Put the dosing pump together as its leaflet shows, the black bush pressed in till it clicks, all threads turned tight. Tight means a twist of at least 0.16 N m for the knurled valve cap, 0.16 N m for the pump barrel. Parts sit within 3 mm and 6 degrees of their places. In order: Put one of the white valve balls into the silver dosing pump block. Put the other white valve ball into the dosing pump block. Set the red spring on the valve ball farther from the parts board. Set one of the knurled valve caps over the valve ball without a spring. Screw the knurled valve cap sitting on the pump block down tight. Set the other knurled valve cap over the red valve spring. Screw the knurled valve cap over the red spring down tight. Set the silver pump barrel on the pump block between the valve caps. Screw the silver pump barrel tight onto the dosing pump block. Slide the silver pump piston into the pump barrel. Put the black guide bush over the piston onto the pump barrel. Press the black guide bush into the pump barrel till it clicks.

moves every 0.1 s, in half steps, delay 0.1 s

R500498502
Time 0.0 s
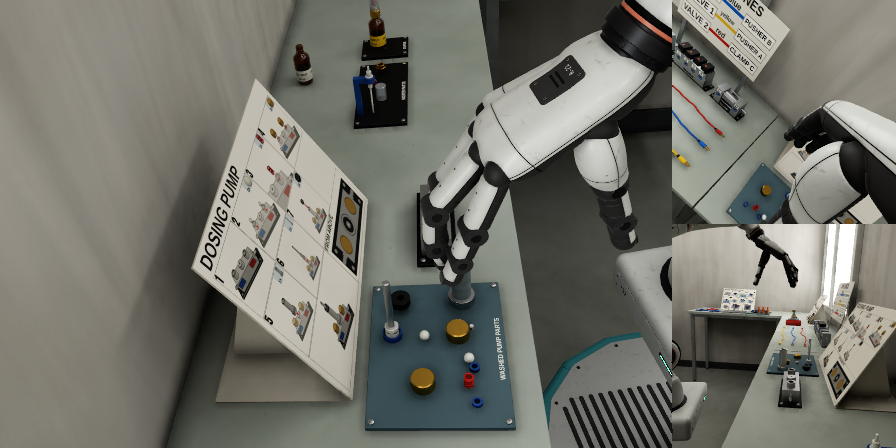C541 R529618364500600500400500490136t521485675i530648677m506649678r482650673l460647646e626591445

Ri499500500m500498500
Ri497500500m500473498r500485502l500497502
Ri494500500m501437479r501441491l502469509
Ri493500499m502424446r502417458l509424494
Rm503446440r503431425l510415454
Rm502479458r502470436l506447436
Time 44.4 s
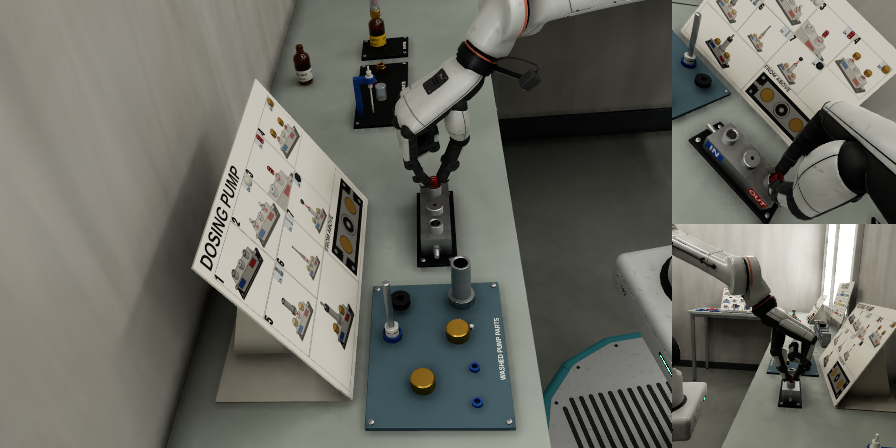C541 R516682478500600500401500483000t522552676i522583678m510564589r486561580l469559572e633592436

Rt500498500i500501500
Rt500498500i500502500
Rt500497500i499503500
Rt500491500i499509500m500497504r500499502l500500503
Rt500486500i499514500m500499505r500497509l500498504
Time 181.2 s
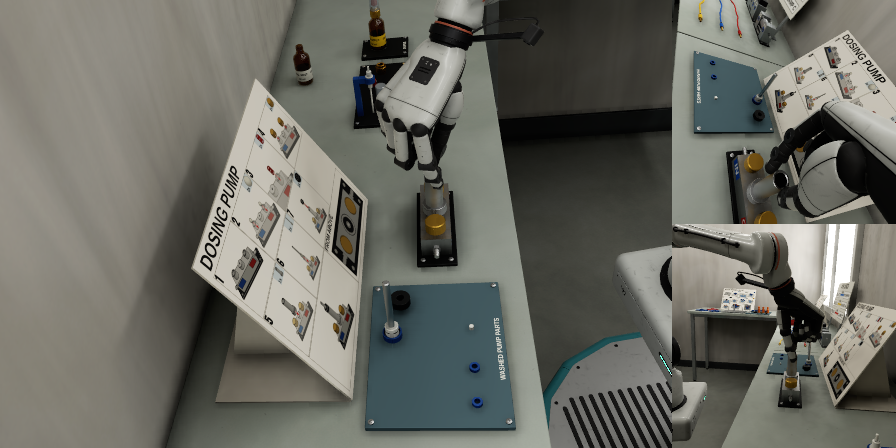C541 R514670465500600500429500429000t504549677i538576678m509564599r486559588l469558579e624591442

Rt514509499i494490496
Rt515510498i494490495
Rt515511497i493490495
Rt515513496i493489495
Rt515514496i493488495
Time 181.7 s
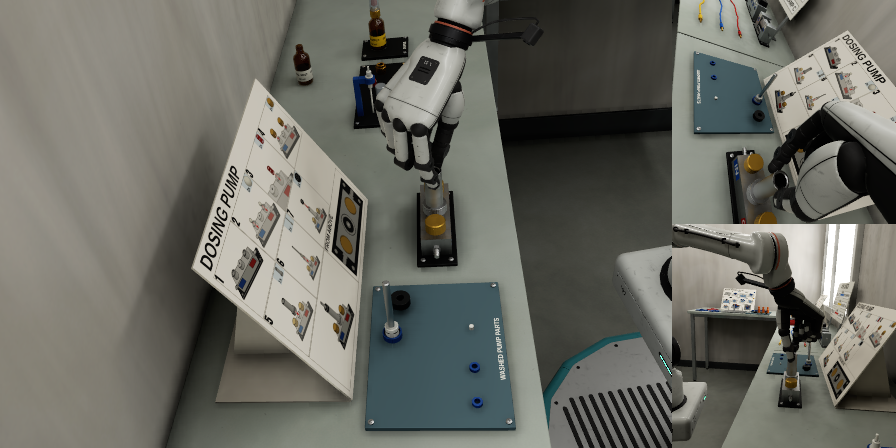C541 R514670465500600500429500429007t510544677i533580679m509564599r486559588l469558579e624591442

Rt514516495i494487494
Rt513517495i496486494
Ri498485495
Rt502499499i498502500
Rt501496500i499505500
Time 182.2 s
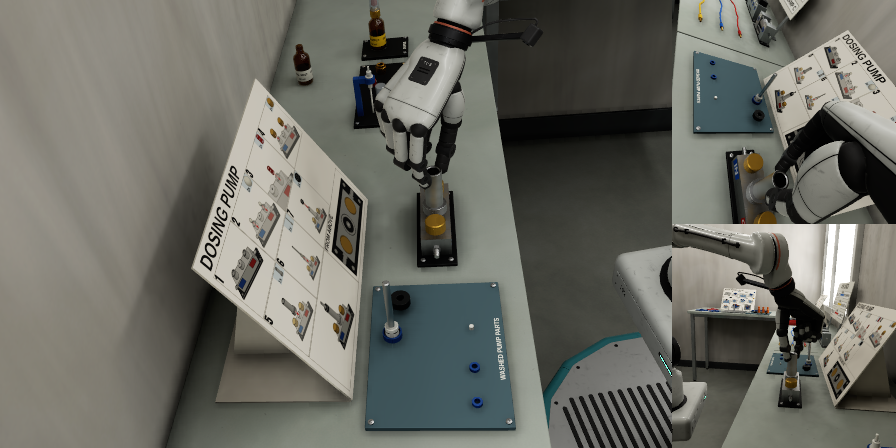C541 R514670465500600501430500429011t521541677i522584679m509564599r486559588l469558579e623591442

Rt499496500i501504500
Rt494499500i507502500
Rt487503500i513498500
R500500500t483508500i515493500
Rt487509500i511491500
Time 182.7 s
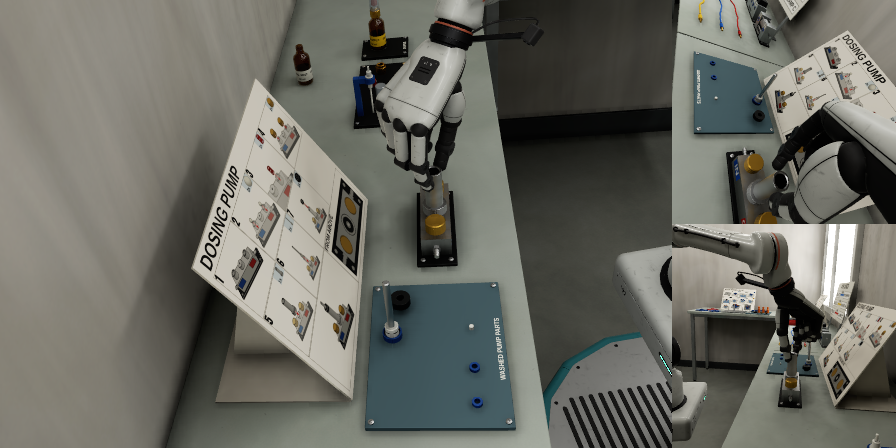C541 R514670465500600500429500429015t511539677i533587679m509564599r486559588l469558579e624591442

Rt496510500i503490499
Rt507513499i496487497
Rt512515498i492485495
Rt515510499i494490497
Ri494490496
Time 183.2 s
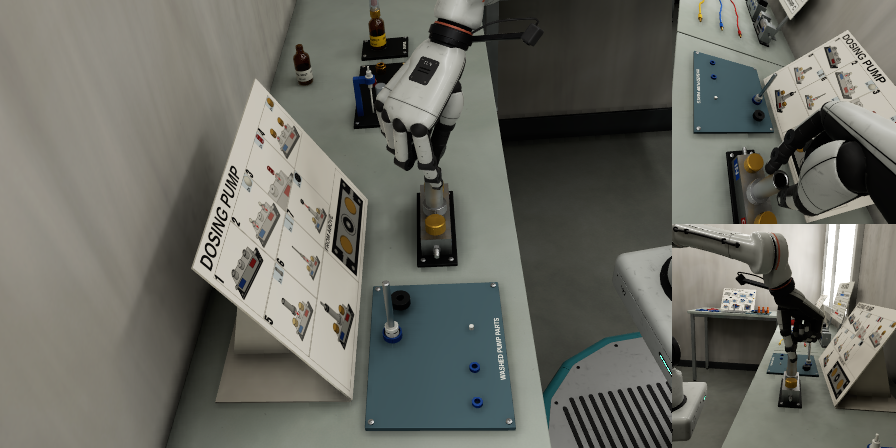C541 R514670465500600500429500429000t504549677i538576678m509564599r486559588l469558579e624591442

Rt514510498i494490495
Rt514511497i493490495
Rt515512497i493489495
Rt515513496i493488495
Rt515515495i494487494
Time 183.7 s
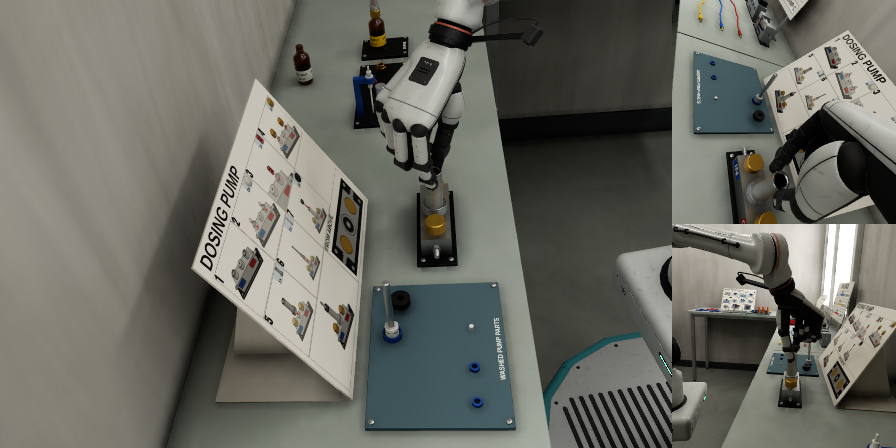C541 R514670465500600500429500429008t511543677i531581679m509564599r486559588l469558579e624591442

Rt514517495i495486494
Ri498485495
Rt503500500i497501500
Rt501497499i499504500
Rt501496499i500505499
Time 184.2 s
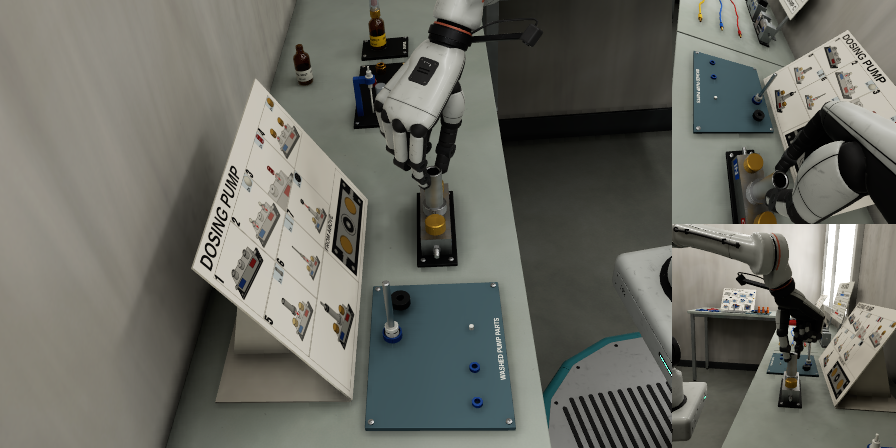C541 R514670465500600500430500429013t520540677i522585679m509564599r486559588l469558579e623591442

Rt497498500i504503500
Rt489501500i510500500
Rt484506500i515495500
Rt485509500i515491500
Rt493510500i507491500
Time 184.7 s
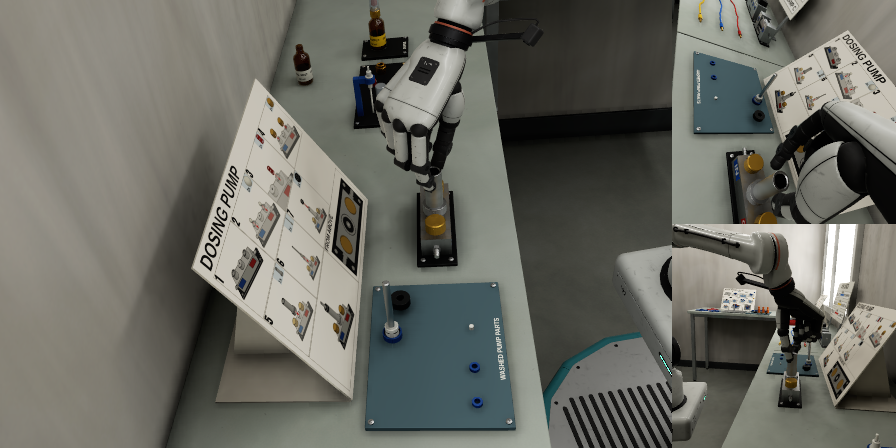C541 R514670465500600500429500429012t507541677i536585679m509564599r486559588l469558579e624591442

Rt503512499i498488498
Rt510514499i492485496
Rt512515498i492486495
Rt514510499i494490496
hold
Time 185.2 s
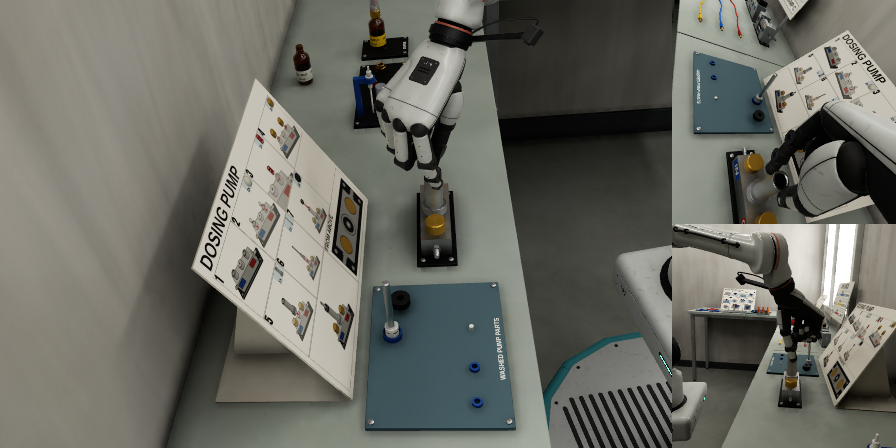C541 R514670465500600500429500429000t504548677i537576679m509564599r486559588l469558579e624591442

Rt515510498i494490495
Rt515511497i493490495
R502500500t516512496i493489494
Rt516514496i494488495
Rt515516496i495487495
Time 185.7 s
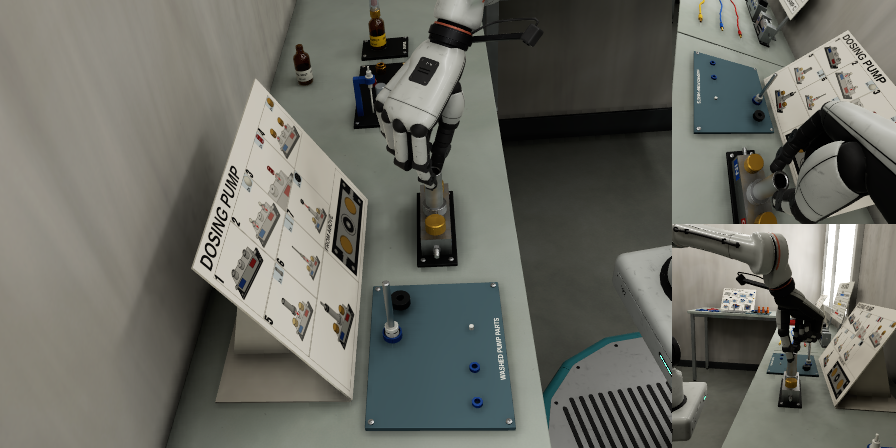C541 R514670465500600500430500429009t512543677i530582679m509564599r486559588l469558579e624591442

Rt513517495i496485495
Ri498485495
Rt503498499i498502499
Rt501496500i499505500
Rt498496500i501504500
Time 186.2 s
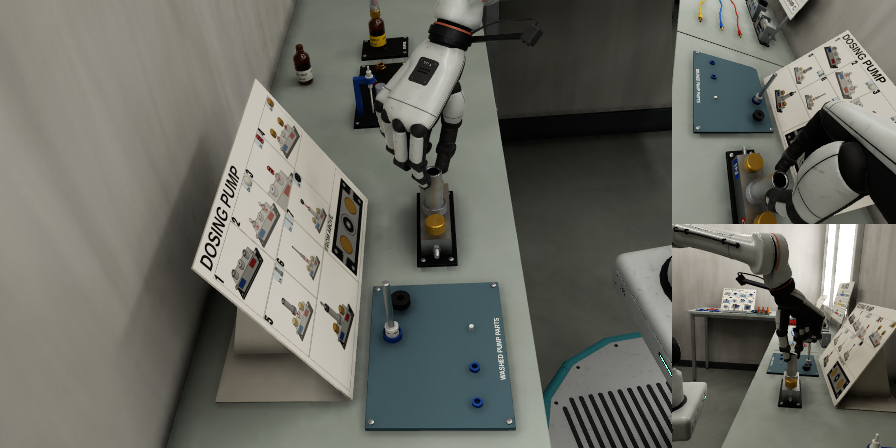C541 R514670465500600500430500429013t521540677i523585679m509564599r486559588l469558579e623591442

Rt492499500i507501500
Rt486504500i514497500
Rt484509500i516493500
Rt489510500i510491500
Rt499511499i502490498
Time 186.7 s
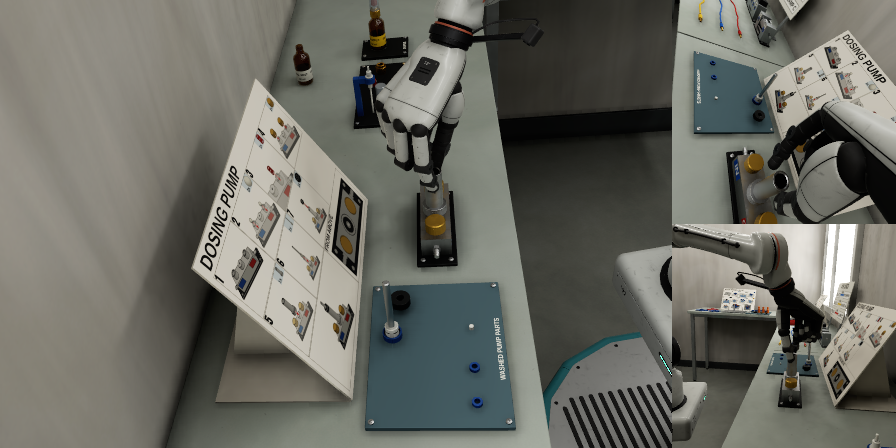C541 R514670465500600500429500429009t505543677i539583679m509564599r486559588l469558579e624591442

Rt508513498i494486496
Rt512515498i492485495
Rt514509500i494490497
Rt514509499i494490496
Rt515510498i494490495
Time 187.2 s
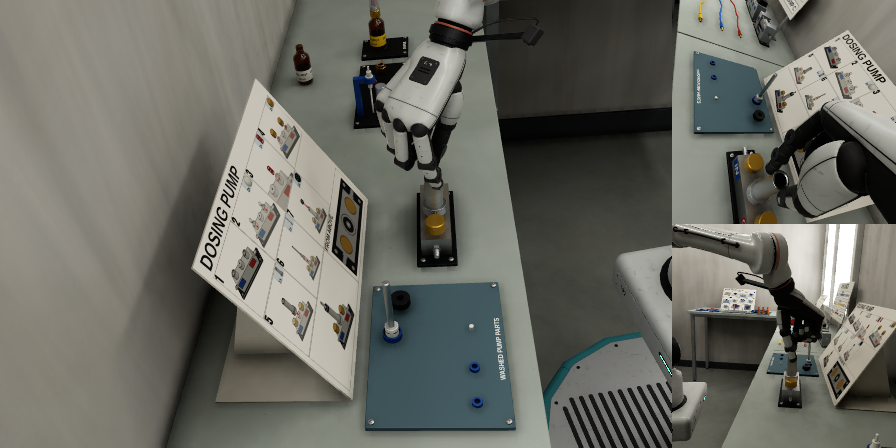C541 R514670465500600500429500429001t505547677i537576678m509564599r486559588l469558579e624591442

Rt515511497i493490495
Rt515512497i493489495
Rt516513496i493488495
Rt515515496i494487495
Rt514517495i495486494
